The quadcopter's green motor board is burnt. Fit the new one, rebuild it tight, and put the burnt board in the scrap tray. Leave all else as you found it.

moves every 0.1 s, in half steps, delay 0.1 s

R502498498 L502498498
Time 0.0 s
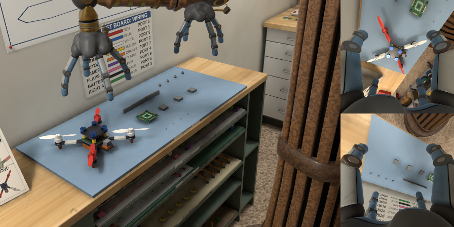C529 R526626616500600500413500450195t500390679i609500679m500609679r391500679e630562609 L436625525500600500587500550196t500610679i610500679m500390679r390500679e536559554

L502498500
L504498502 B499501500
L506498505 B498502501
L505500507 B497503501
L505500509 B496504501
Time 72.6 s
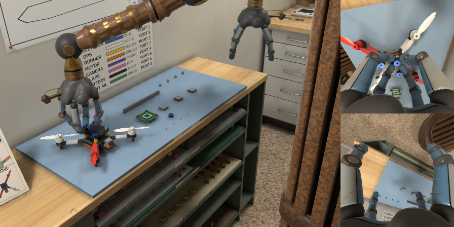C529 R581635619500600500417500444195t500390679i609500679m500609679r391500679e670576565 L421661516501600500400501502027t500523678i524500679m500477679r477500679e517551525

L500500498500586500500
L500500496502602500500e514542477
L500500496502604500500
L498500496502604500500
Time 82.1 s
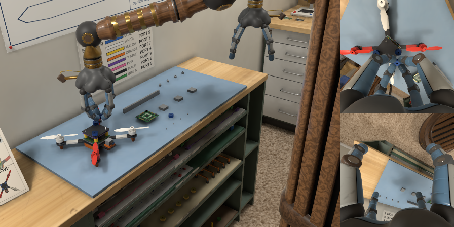C529 R581635619500600500417500444195t500390679i609500679m500609679r391500679e670576565 L437655528500600500429500570015t500517678i518501678m500483678r484500678e537556523

L585514560500608498500
L585516562502608498500
L585518560502608498500
L585518560502608498500
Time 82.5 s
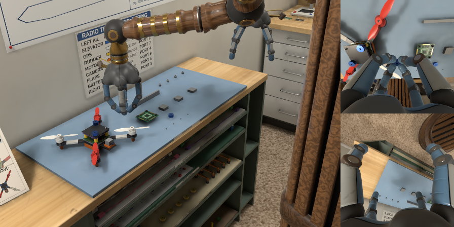C529 R581635619500600500417500444195t500390679i609500679m500609679r391500679e670576565 L456658542500600500503500600015t500517678i518501678m500483679r484500678e554566514

L587518560502608498500e536536455
L585518560502608498500e528534458
L585518562502606498500e518534459
L585518560502600500500e511530463
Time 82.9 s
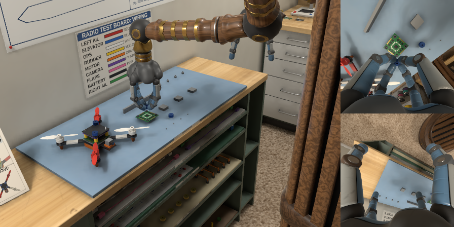C529 R581635619500600500417500444195t500390679i609500679m500609679r391500679e670576565 L477663557500600500582500557015t500517678i518501678m500483679r484500678e565576500

L585518560502592500500e507522471
L581518558500576498500i489499494m498511494e501512484
L575518553500560498500e501504494
L562524544502542498500
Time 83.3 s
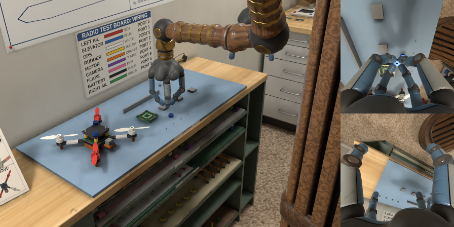C529 R581635619500600500417500444195t500390679i609500679m500609679r391500679e670576565 L496667571500600499600500496015t500517678i518501678m500483678r483500678e566580495

L547530535502524498500
L525534516502510498500
L508532503t500495497i492499496m499508496r509500495
L498524498t500498499i497500499m500503499r503500499
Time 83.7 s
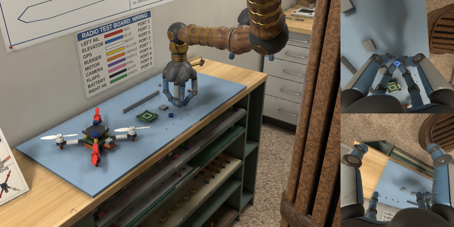C529 R581635619500600500417500444195t500390679i609500679m500609679r391500679e670576565 L505673577500600499598500479015t500517678i517501678m500483678r483501678e565580495

L496512496t500501500i501500500m500499500r499500500
L498504496502500500500t500501500i501500500m500499500r499500500
Lt500502500i502500500m500498500r498500500
Lt500502500i502500500m500498500
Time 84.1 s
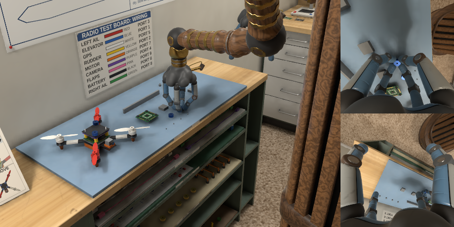C529 R581635619500600500417500444195t500390679i609500679m500609679r391500679e670576565 L504677577500600500598500479018t500518678i519501679m500481679r481501679e564581495

Lt500505500i505500500m500495500r494500500
Lm500495500
Lt500504501i504499500
hold
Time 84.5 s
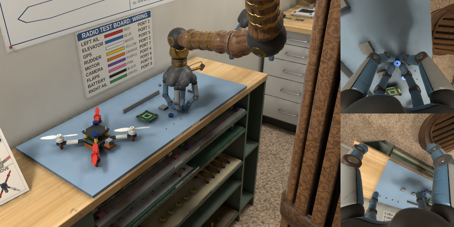C529 R581635619500600500417500444195t500390679i609500679m500609679r391500679e670576565 L505677577500600500598500479026t500523678i523501679m500477679r477501679e564581495

hold
L500494498t500501500i501500500
L500488498
L500480496
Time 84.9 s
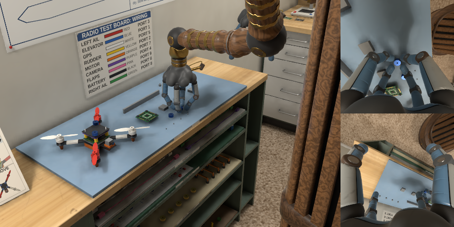C529 R581635619500600500417500444195t500390679i609500679m500609679r391500679e670576565 L504676577500600500598500479030t500525679i525500679m500475679r475501679e565581495

L499470494500502500500
L493458491500508500500
L484456482500520500500e504498500
L463468462500534500500
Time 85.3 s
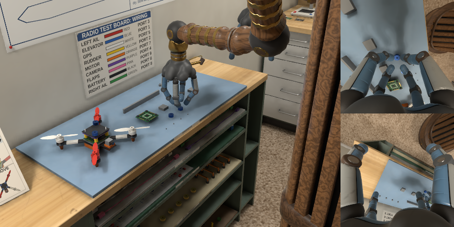C529 R581635619500600500417500444195t500390679i609500679m500609679r391500679e670576565 L503669576500600500597500475031t500525679i525500679m500475679r475501679e566581494

L445480447500548500500
L434484438500566500500
L432486433500580500500
L432488433500586500500e446542459
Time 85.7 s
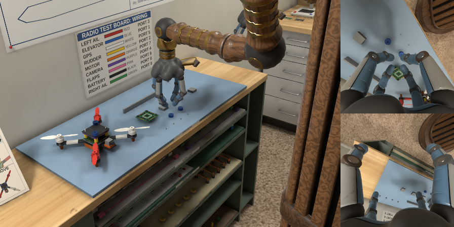C529 R581635619500600500417500444195t500390679i609500679m500609679r391500679e670576565 L492664565500600501578501437031t500525679i525500679m500475679r475501679e562587488

L434488434498590500500e443538461
L436486436498592500500e438538456
L434486436500594500500e436536454
L434486434500592498500e438530456
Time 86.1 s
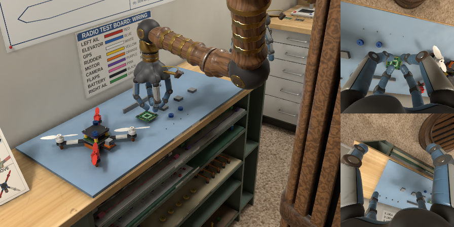C529 R581635619500600500417500444195t500390679i609500679m500609679r391500679e670576565 L477661552500600500520500402031t500525679i525500679m500475679r475501679e550597476

L434486434500590498500e441524460
L435488438500588500500e447518465
L437488440500588500500e453514469
L439488440500586500500e458510474
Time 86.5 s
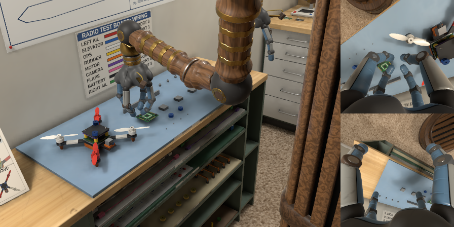C529 R581635619500600500417500444195t500390679i609500679m500609679r391500679e670576565 L461658537500600500446500416031t500525679i525500679m500475679r475501679e535604464

L441488440502584500500e464508479
L443490442502582500500
L441492442500582500500
L441494442500580500500
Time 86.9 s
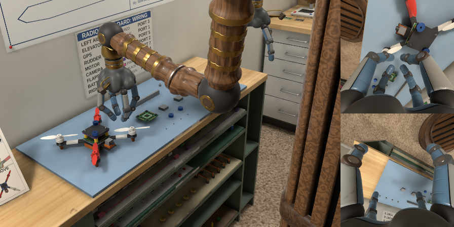C529 R581635619500600500417500444195t500390679i609500679m500609679r391500679e670576565 L448656525501600500406501465031t500525679i525500679m500475679r475501679e527606459

L441496440502576502500
L441496440502572502500
L447496447500560500500
L458498458500544500500e485494513
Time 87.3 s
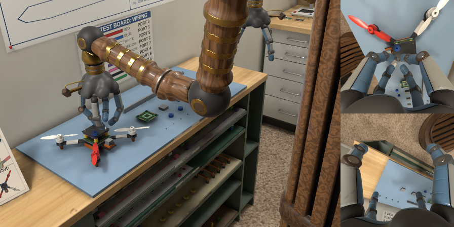C529 R581635619500600500417500444195t500390679i609500679m500609679r391500679e670576565 L437655514501600500401501513031t500525679i525500679m500475679r475501679e522606456

L471498471500528502500
L484498482500514502500
L493500489
L497500494
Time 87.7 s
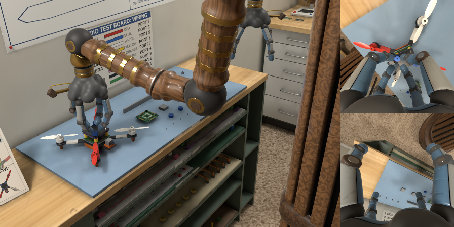C529 R581635619500600500417500444195t500390679i609500679m500609679r391500679e670576565 L431655509501600500405501531031t500525679i525500679m500475679r475501679e520605457

hold
hold
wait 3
L502500498
hold
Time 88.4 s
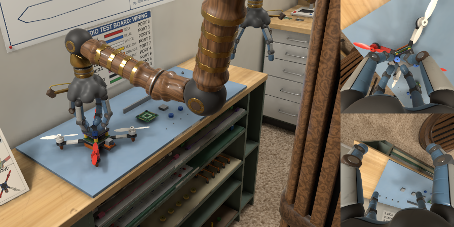C529 R581635619500600500417500444195t500390679i609500679m500609679r391500679e670576565 L431655509500600500405500530031t500525679i525500679m500475679r475501679e520605457

hold
L502504498
L502512498
L502518498
